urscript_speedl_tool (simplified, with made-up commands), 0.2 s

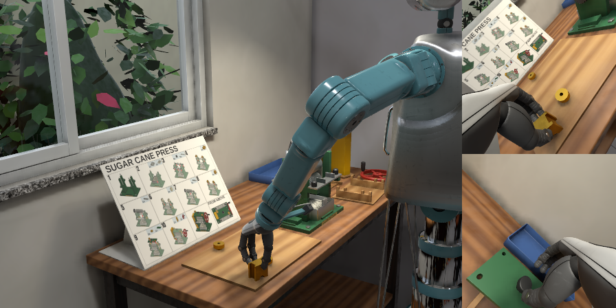R 256 565 1963, 0 100 0, -81 0 59, 44, tips 15 17 125, 21 77 126, 4 76 125. L 54 600 1188, 3 100 -4, 64 -5 -76, 21, tips 15 -28 124, 21 -65 125, 4 -65 125. Base. Camera 647, -1 26 97, 100 2 0

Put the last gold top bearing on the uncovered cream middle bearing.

right: speedl(in_tool([0.000, 0.000, 0.000, 0.00, 0.00, 0.00]), a=5)
right: rq_move(136)
right: set_thumb([0.000, 0.000, 0.000])
right: set_index([0.000, 0.000, 0.000])
right: set_middle([0.000, 0.000, 0.000])
left: speedl(in_tool([0.000, 0.000, -0.004, 0.00, 0.00, 0.00]), a=5)
left: rq_move(240)
left: set_thumb([0.005, -0.038, -0.025])
left: set_index([0.000, 0.024, -0.015])
left: set_middle([0.002, 0.014, -0.005])
set_base([0.000, 0.000, 0.00])
